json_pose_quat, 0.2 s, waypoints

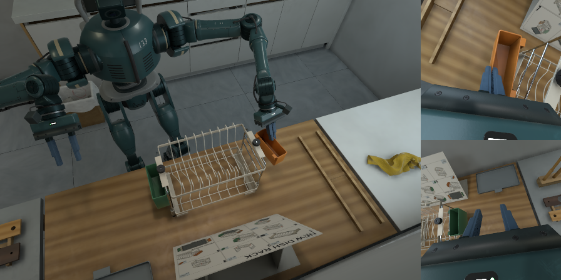R 462 -301 356, 70 -11 -71, -17 -99 -1, 40. L 590 378 178, 49 2 -87, 4 -100 0, 2. Base. Camera 977 -144 1000, -49 30 -82, 49 87 3
{"right": {"position": [0.462, -0.301, 0.356], "rotation": [0.029, 0.920, -0.080, 0.383], "gripper": 0.040}, "left": {"position": [0.590, 0.378, 0.178], "rotation": [0.004, -0.966, -0.019, -0.256], "gripper": 0.002}, "base": [0.000, 0.000, 0.000]}

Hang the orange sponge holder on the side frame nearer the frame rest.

{"left": {"position": [0.599, 0.361, 0.187], "rotation": [-0.017, -0.964, 0.050, -0.259], "gripper": 0.000}}
